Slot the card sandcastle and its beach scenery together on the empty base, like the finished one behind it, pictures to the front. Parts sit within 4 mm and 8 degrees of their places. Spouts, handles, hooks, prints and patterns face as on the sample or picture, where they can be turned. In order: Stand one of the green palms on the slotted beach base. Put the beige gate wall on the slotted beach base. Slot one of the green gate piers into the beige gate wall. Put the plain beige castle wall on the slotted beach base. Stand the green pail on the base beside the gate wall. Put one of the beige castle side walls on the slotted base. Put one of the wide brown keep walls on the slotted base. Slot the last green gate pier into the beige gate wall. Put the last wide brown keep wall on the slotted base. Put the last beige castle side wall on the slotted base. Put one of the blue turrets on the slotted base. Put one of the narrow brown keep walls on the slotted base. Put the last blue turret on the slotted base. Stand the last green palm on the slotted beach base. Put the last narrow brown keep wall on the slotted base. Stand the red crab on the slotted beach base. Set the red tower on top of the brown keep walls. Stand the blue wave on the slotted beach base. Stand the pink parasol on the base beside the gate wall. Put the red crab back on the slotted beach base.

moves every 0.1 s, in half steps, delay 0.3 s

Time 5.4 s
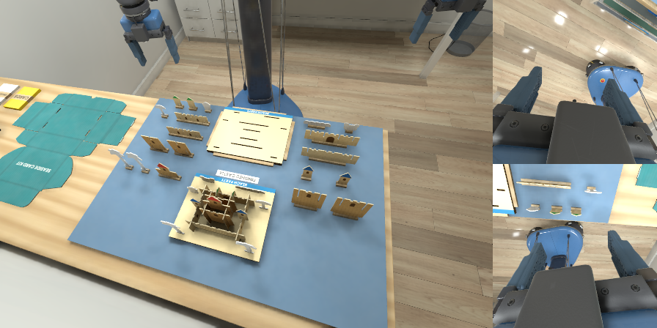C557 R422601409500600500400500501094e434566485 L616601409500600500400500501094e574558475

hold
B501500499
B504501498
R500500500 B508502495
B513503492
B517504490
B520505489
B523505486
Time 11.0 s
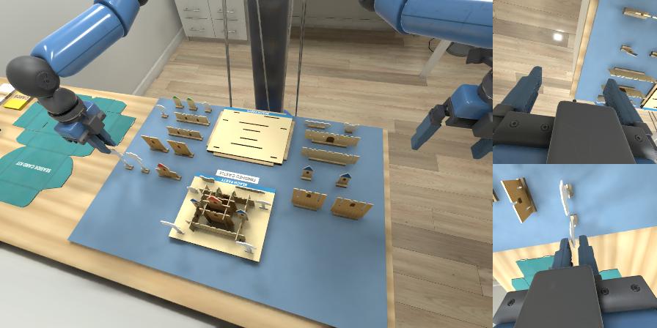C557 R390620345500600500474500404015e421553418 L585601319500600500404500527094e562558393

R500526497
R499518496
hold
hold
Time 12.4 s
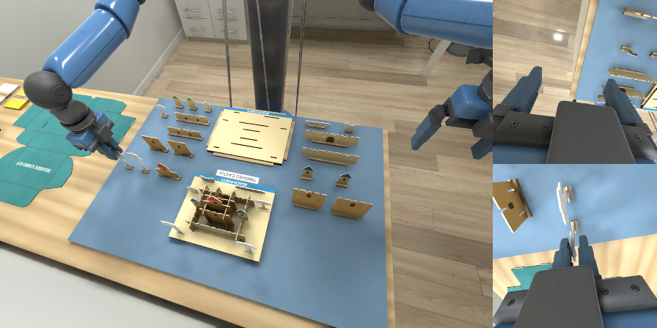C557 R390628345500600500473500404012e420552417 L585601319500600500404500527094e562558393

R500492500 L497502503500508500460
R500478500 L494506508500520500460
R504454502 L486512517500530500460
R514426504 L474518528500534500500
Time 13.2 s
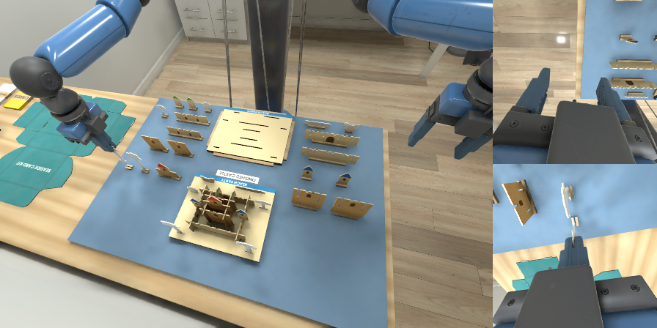C557 R392616345500600500473500404002e423556420 L580604323500600500413500549057e558562400

R598470519 L456534548500552500500
R601482519 L454534547500554500500
R601494519 L454534547501554502500
R601504519 L456534548501554502500
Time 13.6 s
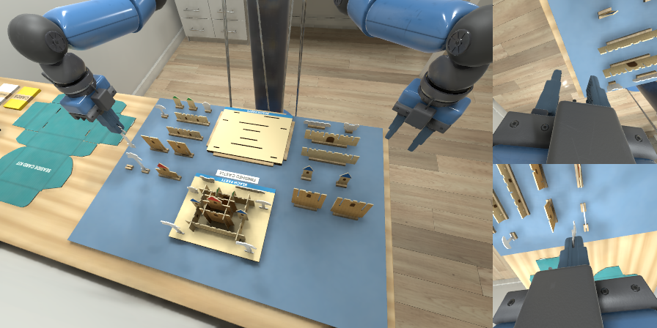C557 R410603349499600500473500404002e432561426 L571612334500600500437500577026e553568412

R601512519 L456534548500554500500
R599522521 L455534546500550500500
R595534519 L455536546500546500500
R588546517 L458536543500542500500
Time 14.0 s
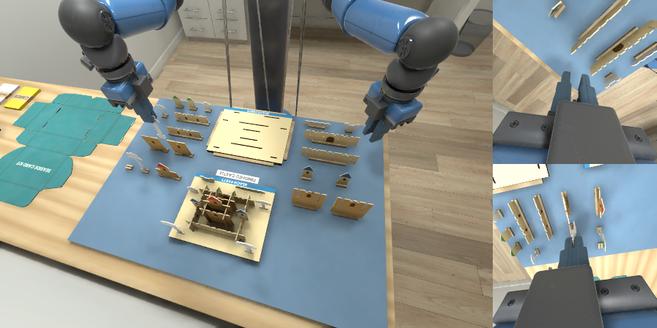C557 R432603353499600500473500404002e440564431 L561620344500600500474500597015e549571424

R575556515 L464534538500536500500
R557564512 L470530533501534502500
R535560507 L478522524500528503500
R515544503 L488516513498518501500
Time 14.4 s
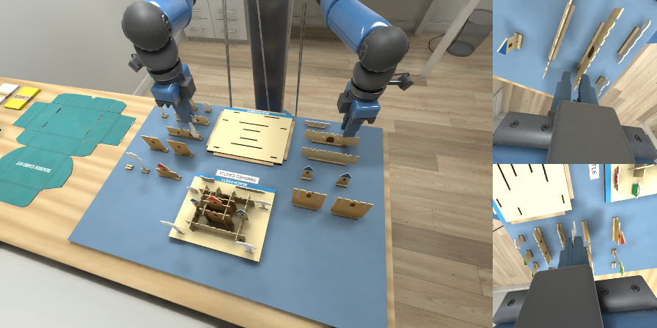C557 R453611358499600501473500404002e446566436 L551628354501600500509500600015e547573435

R503524500 L492510506500508500500
R500508500
L500498500500500500500
hold
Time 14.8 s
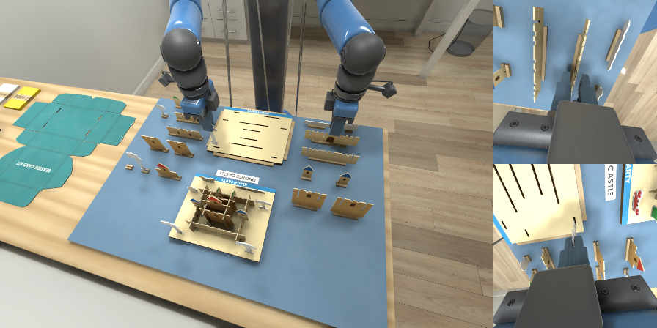C557 R459622359500600501473500404002e447567438 L547632358500600500526500597015e547573438

hold
hold
R500504500 L500508500
R500508500 L501518502
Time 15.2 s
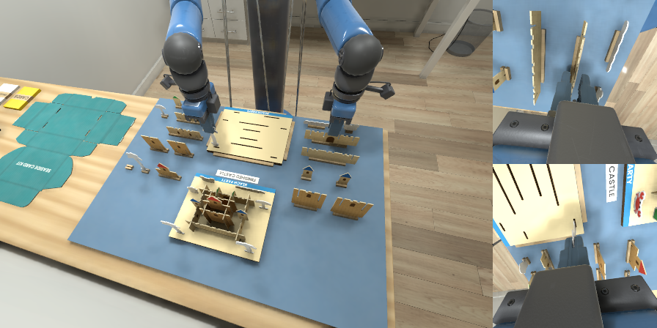C557 R459623359500600500473500404002e447567438 L547632359500600500527500596015e547573439

R500510500 L501526502
R500512500 L500530500
R500516500 L500524500
R500520500 L500516500
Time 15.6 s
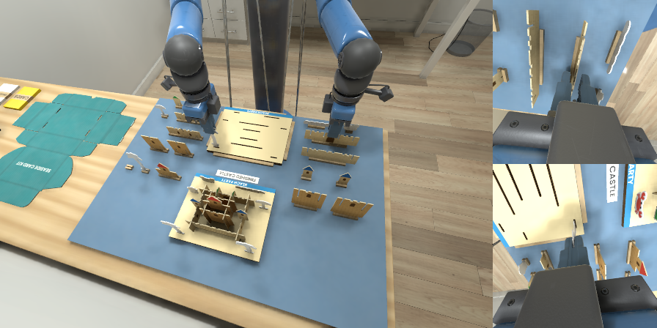C557 R459625359500600500473500404002e447567438 L547635359500600500527500596015e547573439

R500516500 L500508500
hold
hold
hold
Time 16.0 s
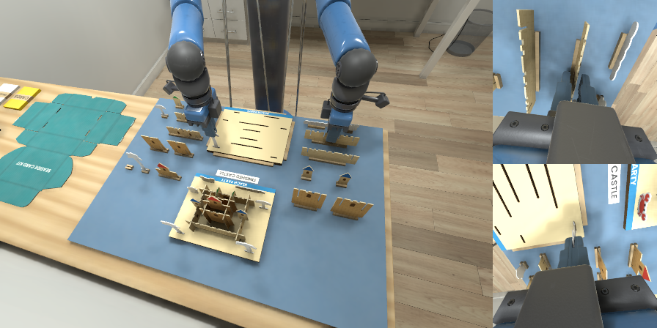C557 R459627359500600500473500404002e447567438 L547640359500600500527500596015e547573438

R500508500500500500510 L499500498500500500485
hold
hold
hold
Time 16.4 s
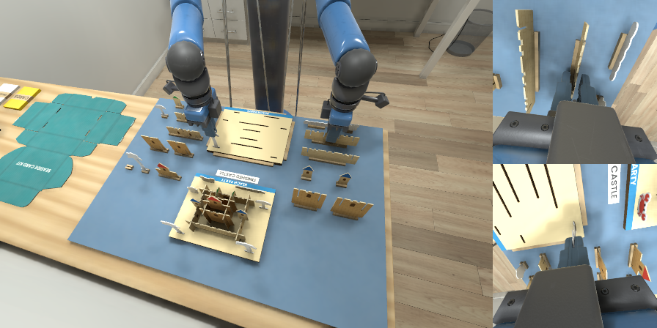C557 R459627359500600500473500404002e447567438 L547640359500600500527500596015e547573438

hold
L501500502
R500496503 L501498502
R500484500 L500484500
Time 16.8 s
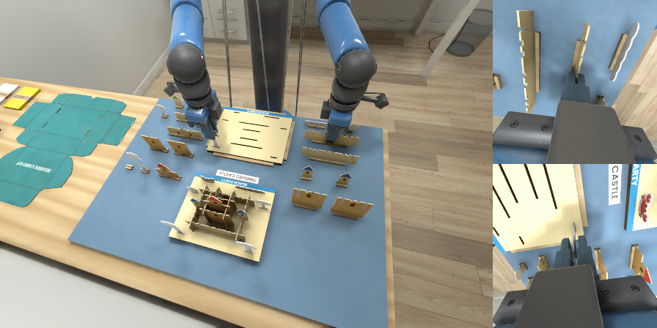C557 R459629359500600500473500404012e448567438 L547640359500600500527500596002e547573438

R500468500 L498468501
R495452507 L493464504
R488444520500500500503 L480466507
R475450548 L450476519
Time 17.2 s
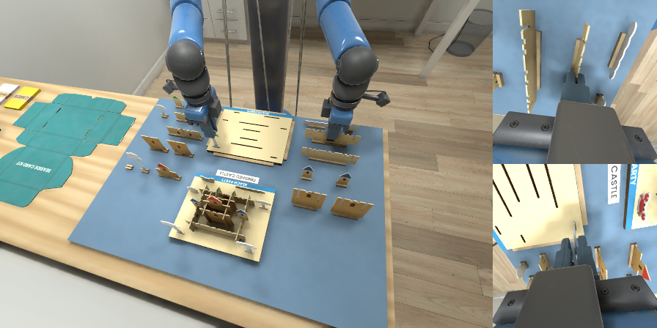C557 R459625359500600500473500404012e447567438 L547636359500600500527500596002e547573439

R463464574 L421488531
R455482589 L405494539
R450496592 L400496540
R450508592 L400500540
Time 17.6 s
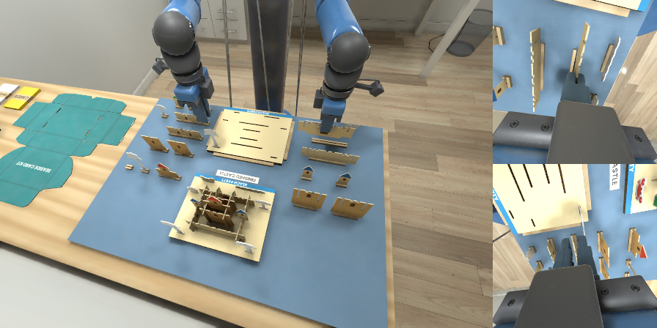C557 R454614368500600500473500404012e445570447 L536631362501600500527500596002e547573442

R452516591 L399502539
R453526587 L398502537
R457536582 L399502536
R463548571 L406508535
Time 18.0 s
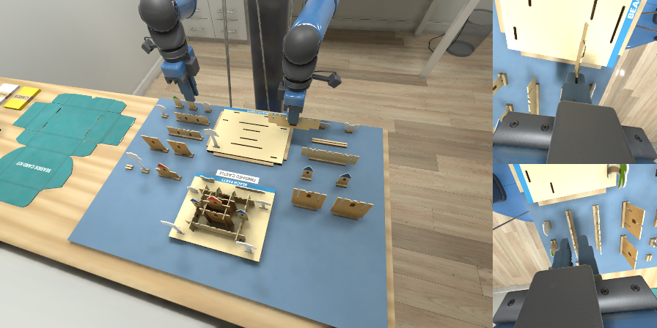C557 R443615389500600500473500404015e443573467 L514631371501600500527500596002e548573444

R470556554 L417512532
R483548530 L442516521
R493532511 L469518510
R500516503 L488510502
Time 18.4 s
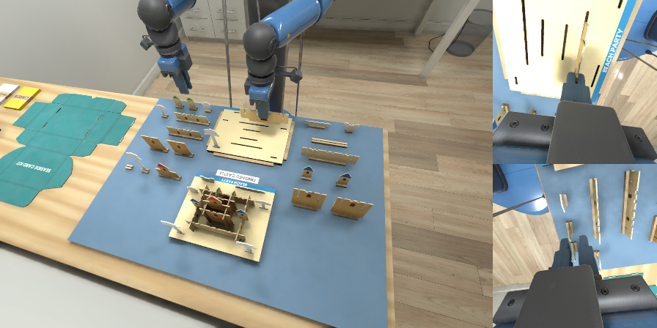C557 R435624403500600500473500404015e444572481 L496632378501600500527500596002e546573441

hold
L500500500
R500498500
hold
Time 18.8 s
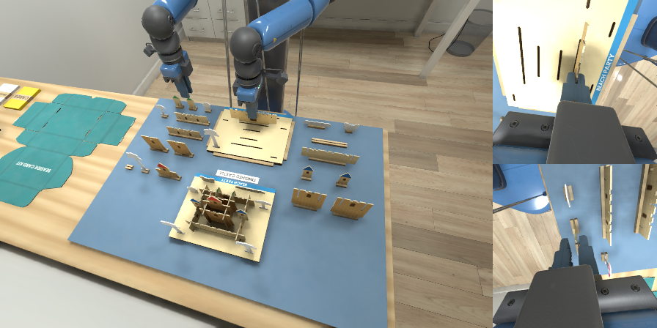C557 R434630406500600500473500404015e445571485 L489635380500600500527500596002e544573439

hold
R499508498 L500504500
R500518497 L500508500
R502520499 L499510498
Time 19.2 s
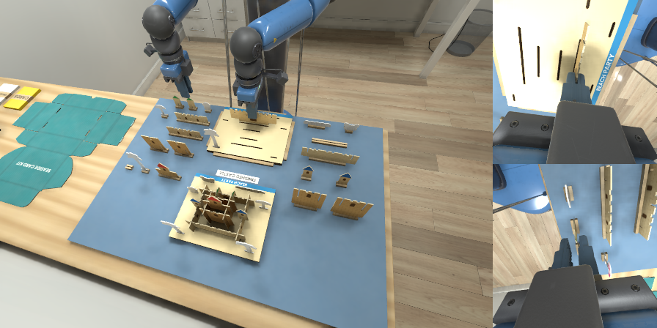C557 R434630406500600500473500404015e445571485 L489635381500600500527500596002e544573439

R500518500 L500512500
R498516501 L500518500
R500516500 L500522500
hold
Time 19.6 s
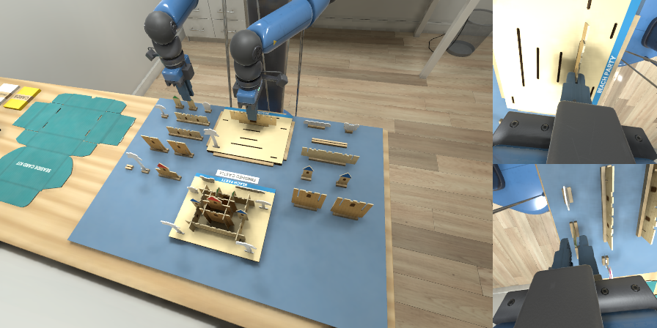C557 R434634406500600500473500404015e445572485 L489637380500600500527500596002e544573438

R500502500 L500506500
hold
hold
R499500498500500500485 L500506500500500500510
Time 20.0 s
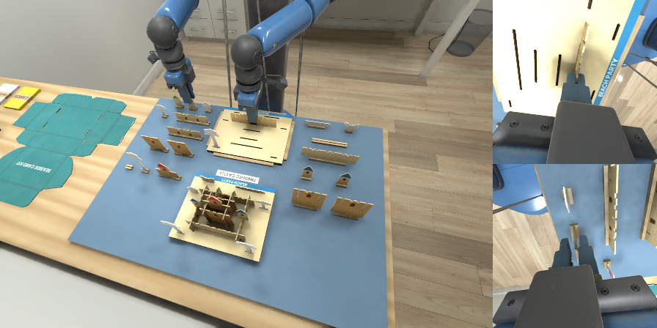C557 R434636406500600500473500404015e445572485 L489639380500600500527500596002e544573438

hold
hold
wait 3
R500496500
R500482500 L501486502
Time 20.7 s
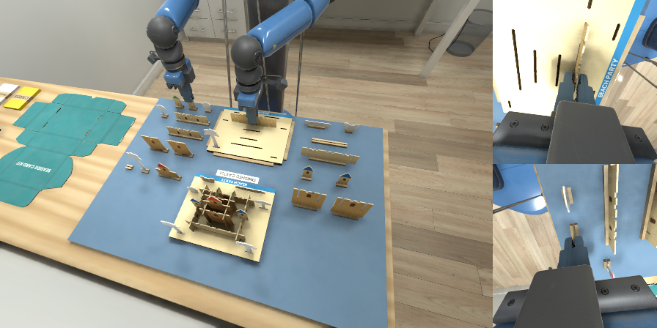C557 R434636406500600500473500404002e445572485 L489640381500600500527500596012e544573438

R502466499 L501472502
R510450497500490500500 L505462496
R523440491500478500500 L514458488500500500503
R547446478500466500500 L536464475
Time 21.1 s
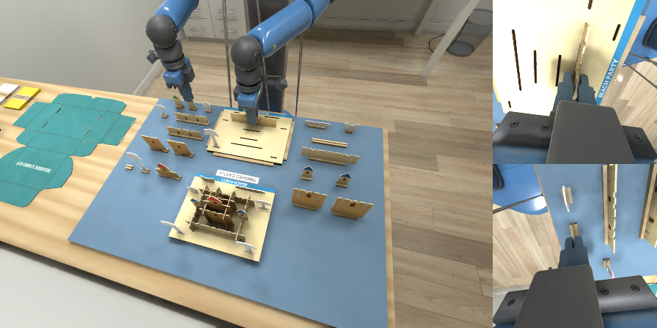C557 R434634406500600500473500404001e445572485 L489638381500600500527500596012e544573439

R569462467500456500500 L560476459
R584480463500446500500 L574486448
R588494462502440499500 L578492444
R588500459502434499500 L580496443
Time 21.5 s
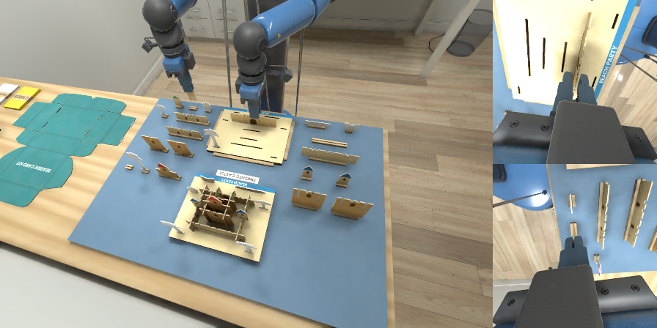C557 R441622402500600500493500400001e442572481 L495630377500600500527500596014e545573439

R588500459500430500500 L580500443
R587500460499428498500 L580502443
R587500460500428497500 L580500443
R587500460502432499500 L580500443
